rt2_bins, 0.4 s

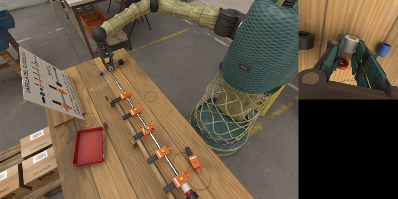R 657 -678 31, -1 0 -100, 98 -19 -1, 25. Base. Camera 983 157 734, -38 -48 -79, -75 66 -4

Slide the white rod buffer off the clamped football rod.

0 128 129 125 129 128 128 156 128 128 128
